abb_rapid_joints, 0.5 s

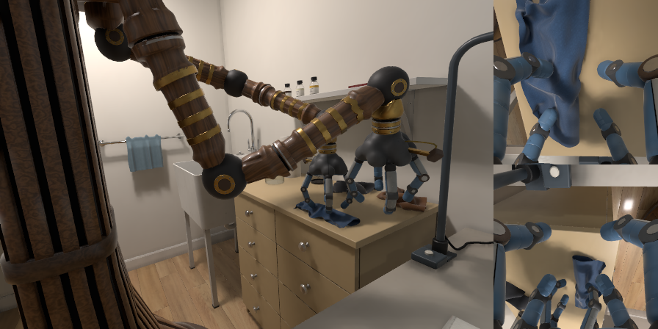R joints -5 15 33 109 5 -114 -158, 615 -408 269, 21 13 -97, -67 74 -5, 89, tips 0 -54 179, 54 0 179, 0 54 179, -54 0 179. L joints -6 72 -108 63 81 -66 -61, 644 -192 183, 0 0 -100, 70 71 0, 82, tips 0 50 179, 51 0 179, 0 -51 179, -51 0 179. Torso joints 464. Base. Camera 0 -781 494, 48 86 -18, 86 -50 -7
T_ROB_R: MoveAbsJ [-4.6,14.9,32.6,109.2,4.8,-114.2,-158.1], vmax, fine, tool0;
T_ROB_R: g_MoveTo 89.3;
T_ROB_R: Set_thumb [0.0,-54.4,179.2];
T_ROB_R: Set_index [54.5,0.0,178.8];
T_ROB_R: Set_middle [0.3,54.5,179.3];
T_ROB_R: Set_ring [-54.4,-0.1,179.1];
T_ROB_L: MoveAbsJ [-5.9,72.4,-108.4,63.4,81.3,-66.0,-60.7], vmax, fine, tool0;
T_ROB_L: g_MoveTo 81.5;
T_ROB_L: Set_thumb [0.0,50.1,178.8];
T_ROB_L: Set_index [51.2,-0.3,178.8];
T_ROB_L: Set_middle [0.5,-51.0,178.9];
T_ROB_L: Set_ring [-50.7,-0.2,179.0];
Set_torso [464.0];
Set_base [0.0,0.0,0.0];

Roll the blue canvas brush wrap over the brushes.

T_ROB_R: MoveAbsJ [-4.6,15.0,32.6,109.3,4.8,-114.4,-158.2], vmax, fine, tool0;
T_ROB_R: Set_thumb [0.0,-54.5,179.2];
T_ROB_R: Set_index [54.6,0.0,178.7];
T_ROB_R: Set_middle [0.3,54.6,179.2];
T_ROB_R: Set_ring [-54.5,-0.1,179.0];
T_ROB_L: MoveAbsJ [-4.5,74.6,-107.9,67.4,82.1,-68.1,-47.6], vmax, fine, tool0;
T_ROB_L: g_MoveTo 66.6;
T_ROB_L: Set_thumb [0.0,42.7,177.3];
T_ROB_L: Set_index [41.1,-0.3,176.8];
T_ROB_L: Set_middle [0.5,-39.9,177.0];
T_ROB_L: Set_ring [-39.6,-0.2,177.0];
Set_torso [462.9];
Set_base [0.2,-0.1,0.0];
